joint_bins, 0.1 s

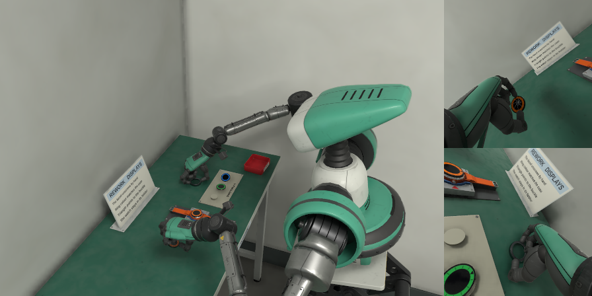R joints 100 56 -108 89 97 -35 -10, 602 -227 -4, 0 1 -100, 78 63 0, 25, tips 16 20 106, 16 75 107, 6 44 70, -10 40 62, -21 39 56. L joints 29 68 -27 142 22 -68 60, 488 199 114, 36 -2 -93, -93 5 -36, 21, tips 16 -21 107, 17 -70 108, 6 -45 63, -10 -43 56, -22 -42 50. Torso joints 183. Base. Camera 37 1015 1048, 29 -79 -54, -94 -35 1

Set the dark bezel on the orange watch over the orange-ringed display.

129 129 128 129 128 127 129 26 128 128 128 128 128 128 128 128 128 128 128 128 128 128 127 128 128 128 128 128 128 128 15 128 128 128 128 128 128 128 128 128 128 128 128 128 128 128 128 128 128 128
